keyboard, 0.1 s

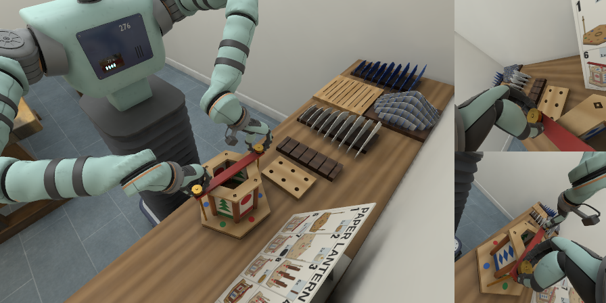R -111 489 321, 2 100 1, 76 -2 65, 19, tips 12 22 104, 20 53 105, 5 53 105. L 58 488 455, 1 100 0, -95 1 -30, 25, tips 13 -21 104, 20 -58 106, 5 -59 105. Base. Camera 689, -5 74 67, 100 7 0

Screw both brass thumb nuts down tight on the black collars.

R> x15 L> x2 thumb 0 -1 0
